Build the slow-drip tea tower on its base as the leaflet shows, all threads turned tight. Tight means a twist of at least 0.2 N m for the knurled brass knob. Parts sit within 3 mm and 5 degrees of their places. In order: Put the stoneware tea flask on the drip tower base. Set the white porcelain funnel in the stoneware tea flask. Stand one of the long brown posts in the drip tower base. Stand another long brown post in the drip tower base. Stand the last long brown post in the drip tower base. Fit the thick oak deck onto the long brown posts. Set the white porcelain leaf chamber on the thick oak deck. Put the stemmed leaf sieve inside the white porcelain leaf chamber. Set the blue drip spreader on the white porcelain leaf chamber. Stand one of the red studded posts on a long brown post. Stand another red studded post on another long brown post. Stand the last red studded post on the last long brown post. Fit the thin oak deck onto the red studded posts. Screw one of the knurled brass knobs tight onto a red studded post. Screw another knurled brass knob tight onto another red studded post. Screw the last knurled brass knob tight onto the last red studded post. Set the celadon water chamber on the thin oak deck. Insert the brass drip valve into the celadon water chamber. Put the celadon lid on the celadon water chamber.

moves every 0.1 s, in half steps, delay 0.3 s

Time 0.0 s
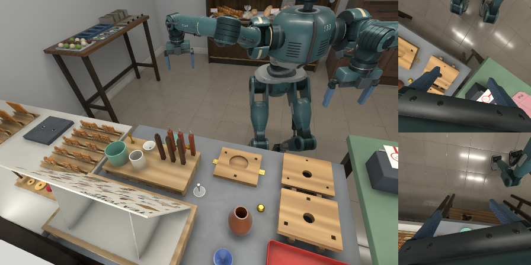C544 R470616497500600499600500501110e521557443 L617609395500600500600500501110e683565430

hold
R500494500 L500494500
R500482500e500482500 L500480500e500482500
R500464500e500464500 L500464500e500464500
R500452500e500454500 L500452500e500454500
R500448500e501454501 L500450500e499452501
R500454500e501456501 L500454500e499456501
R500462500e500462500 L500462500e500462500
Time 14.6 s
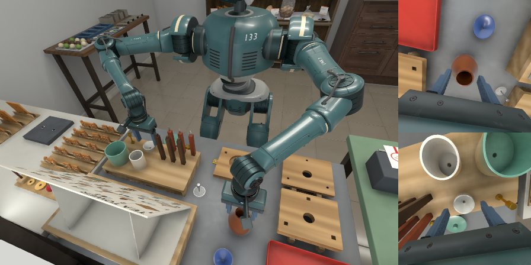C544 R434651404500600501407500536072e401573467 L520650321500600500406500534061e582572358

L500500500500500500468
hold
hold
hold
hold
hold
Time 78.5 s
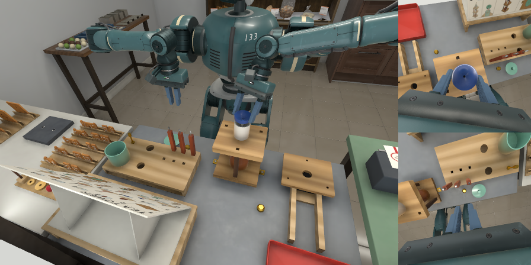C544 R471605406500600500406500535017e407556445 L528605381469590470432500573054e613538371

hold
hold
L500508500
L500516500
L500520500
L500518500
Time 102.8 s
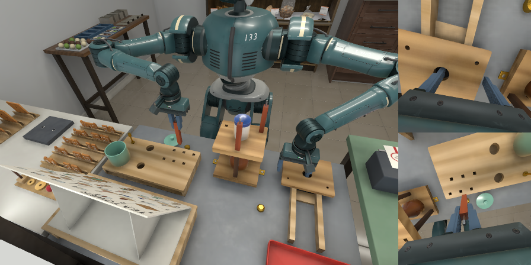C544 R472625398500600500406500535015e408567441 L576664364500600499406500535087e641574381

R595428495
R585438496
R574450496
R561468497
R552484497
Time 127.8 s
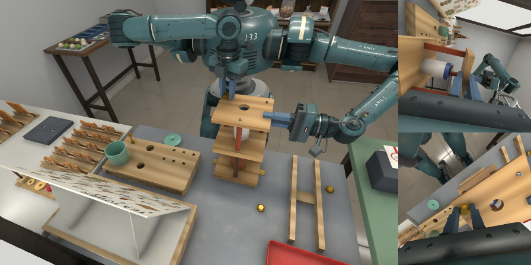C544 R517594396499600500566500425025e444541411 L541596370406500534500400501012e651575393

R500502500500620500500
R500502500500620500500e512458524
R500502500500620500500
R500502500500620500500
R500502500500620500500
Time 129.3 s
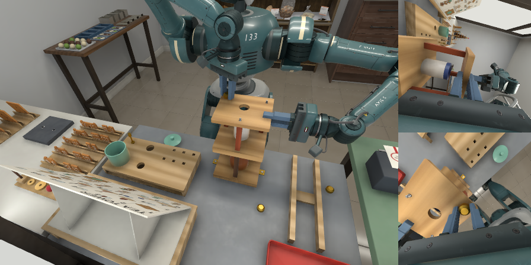C544 R518594397500600500447500585025e458509432 L541596370406500534500400501012e651575393

hold
hold
R500500500500500500510
hold
hold
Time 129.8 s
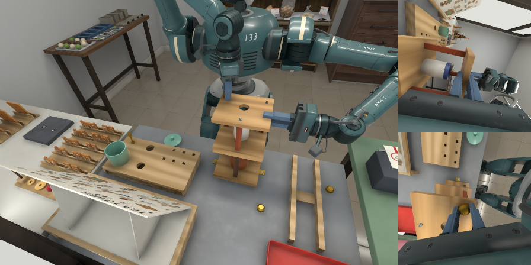C544 R517594397500600500498500600025e465504438 L541596370406500534500400501012e651575393

hold
R500500500500490500500
R500500500500450500500
R500500500500406500500
R500500500500386500500
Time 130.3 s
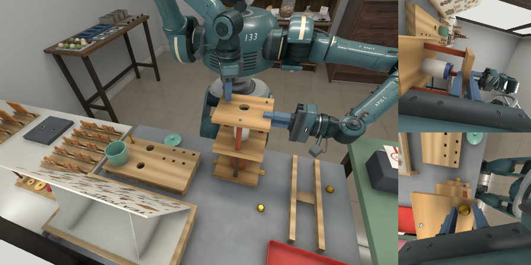C544 R517594397500600500498500600035e465504438 L541596370406500534500400501012e651575393

R500500500499382501500e463534467
R500500500499380501500
R500500500500380500500
R500500500501380499500
R500500500500380500500e472540468
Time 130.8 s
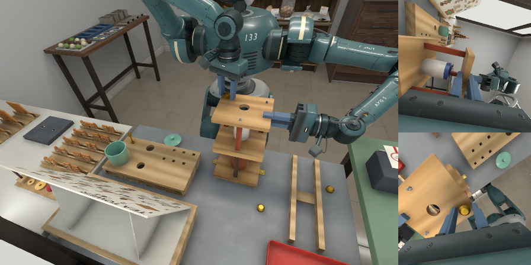C544 R517594397499600500421499561035e457511431 L541596370406500534500400501012e651575393

R500500500500380500500
R500500500500380500500
R500500500500382500500
R500500500500382500500e486538477
R500500500500380500500
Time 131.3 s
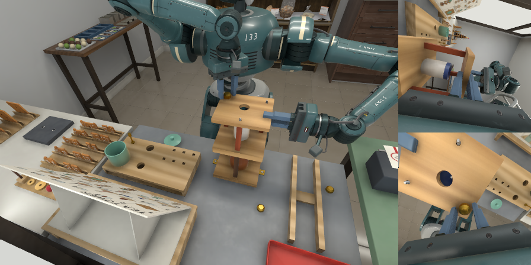C544 R517594397500600500410500456035e449522422 L541596370406500534500400501012e651575393

R500500500500380500500
R500502500500380500500e493538479
R500502500500380500500
R501500501500380500500
R500500500501380501500
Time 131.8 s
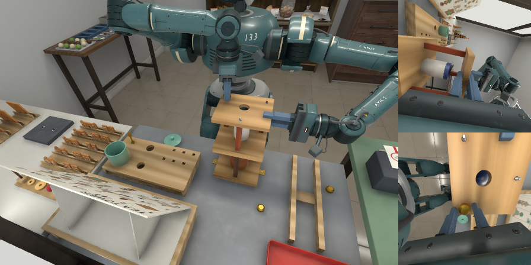C544 R517594397500600500498500400035e444533415 L541596370406500534500400501012e651575393

R500500500501380501500e500532483
R500500500500380500500
R500500500500380500500
R500502500500380500500
R501500499500380500500e503528489
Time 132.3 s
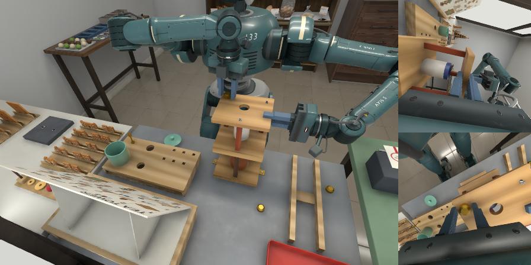C544 R517593397499600500588501453035e443543410 L541596370406500534500400501012e651575393

R501500501500380500500
R501500501500380500500
R500500500500388500479
R500500500500430500500
R500500500500474500500
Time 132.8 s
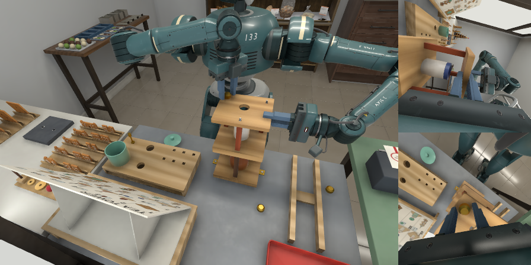C544 R517594397500600500582500558035e444552407 L541596370406500534500400501012e651575393

hold
R500500500500508500500
R500500500500550500500
R500500500500594500500e498470510
R500502500500616500500
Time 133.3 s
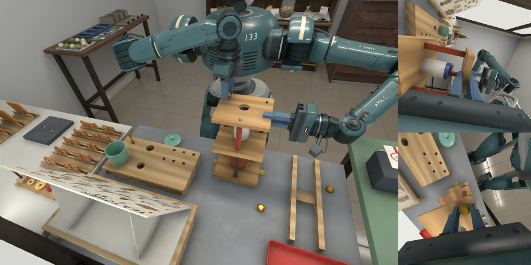C544 R517594397500600500551500586025e444557405 L541596370406500534500400501012e651575393

R500500500500618500500
R500500500500620500500
R500500500500620500500e500462514
R500502500500620500500
R499502501500620500500
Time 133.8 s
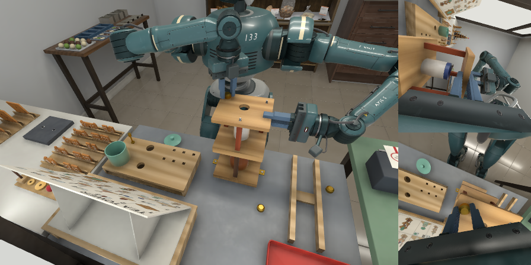C544 R517594397500600500599500515025e444551407 L541596370406500534500400501012e651575393

R499502501500620500500e502464517
R500502500500620500500
R500500500500620500500
R500500500500620500500e507462519
R500502500500620500500
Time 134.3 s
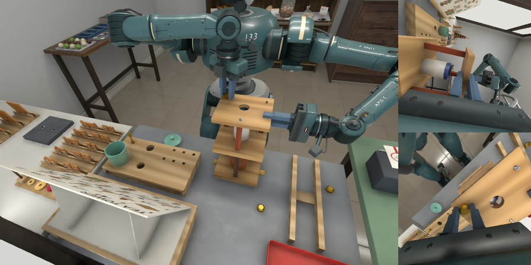C544 R517594397500600500558500418025e443541411 L541596370406500534500400501012e651575393

R500502500500620500500e511458523
R500502500500620500500
R500502500500620500500
R500502500500620500500e516458526
R500500500500620500500
